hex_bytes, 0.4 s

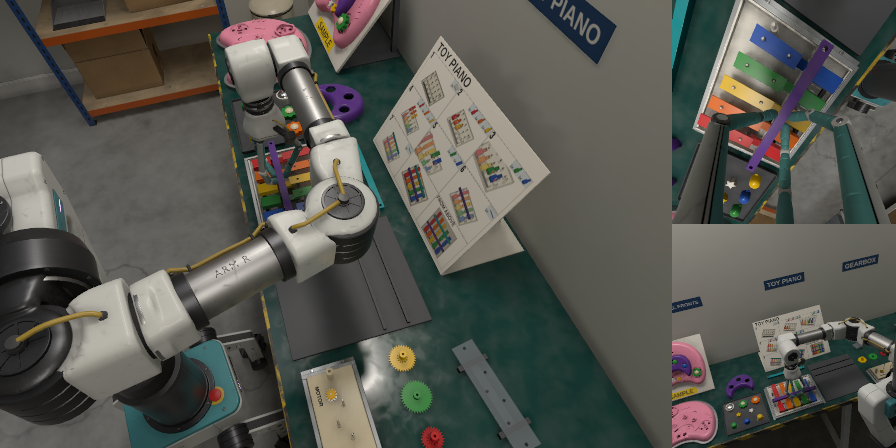R -172 752 673, 2 100 0, -96 2 -27, 15, tips 0 -17 199, 9 8 198, -10 8 198. Base. Camera 812, -4 82 58, 100 5 0

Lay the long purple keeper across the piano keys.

7F6809862800800800FF4800800800800800800800800800800800800
